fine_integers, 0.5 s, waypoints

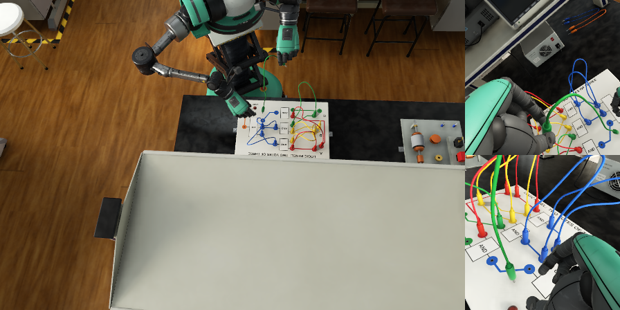R 535 -153 96, 1 51 -86, 100 1 1, 19, tips 15 23 124, 15 70 126, 6 44 74, -10 40 66, -21 39 60. L 558 -34 387, -1 -1 -100, -87 49 1, 1, tips 15 -36 124, 16 -58 125, 7 -45 62, -10 -43 56, -22 -42 51. Base. Camera 1245 -459 1396, -39 10 -92, 42 90 -8
53548,-15335,9591,-19130,-19366,-5357,1870,1479,2324,12430,1527,7020,12551,605,4370,7420,-956,4000,6567,-2140,3932,5970,55780,-3440,38734,15785,-27012,3,55,1535,-3601,12423,1583,-5789,12514,653,-4522,6220,-1044,-4254,5611,-2213,-4205,5082,0,0,0

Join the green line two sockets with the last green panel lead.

54901,-10560,8440,-19428,-19631,-5382,1887,1491,2300,12432,1509,6996,12549,596,4366,7426,-958,4085,6569,-2081,3907,5890,55804,-3421,38730,15780,-27006,9,32,1620,-5203,11835,1849,-4136,11845,650,-4524,6212,-971,-4207,5585,-2143,-4127,5051,-23,-26,0
